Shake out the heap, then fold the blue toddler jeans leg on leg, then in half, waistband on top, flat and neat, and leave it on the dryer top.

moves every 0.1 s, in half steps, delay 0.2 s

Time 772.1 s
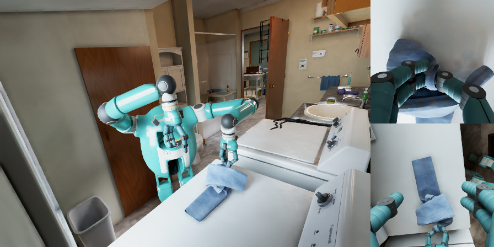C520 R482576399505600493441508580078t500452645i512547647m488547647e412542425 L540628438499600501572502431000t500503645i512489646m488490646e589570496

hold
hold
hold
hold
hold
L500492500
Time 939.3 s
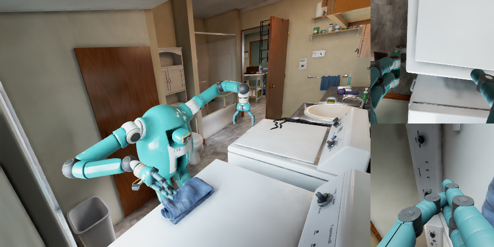C520 R471614382581521446485598515000t500518641i512523658m488520657e351608427 L588608524500600500578500438106t500562646i512439647m488439647e566554596

R504506502492492494500t500516486
R501504502495496497500t500516485
Rt500518484
Rt500514488
Rt500515487
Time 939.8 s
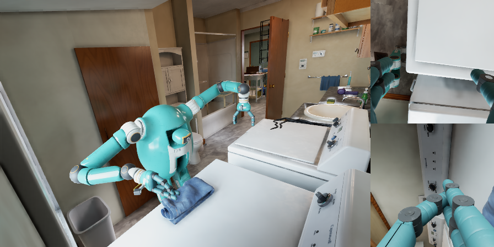C520 R473615383587511451491599505000t500519640i512523658m488520657e351618432 L588608524500600500578500438106t500562646i512439647m488439647e566554596

Rt500514489i500497500
R500502500
R500506500m500495499e500510506
R499512498501500502500e505514506
R499518498503500503500e502512506
R499522498503500503500t500516487e502510506
R499522498501500504500t500514488e502510506
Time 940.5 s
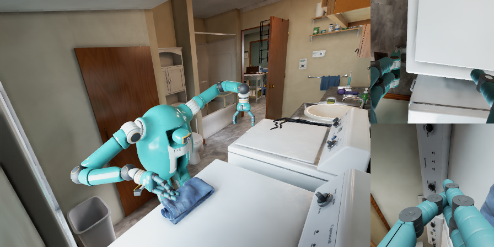C520 R473616383587511451490599505000t500519641i512523658m488520657e351620433 L588608524500600500578500438106t500562646i512439647m488439647e566554596

R499522498502500506500t500515487m500494499e502512506
R499524498504500505500t500515486
R499520498503500503500t500518484
R500516500t500514488e501508504
R500510500501500502500t500516487e504510505
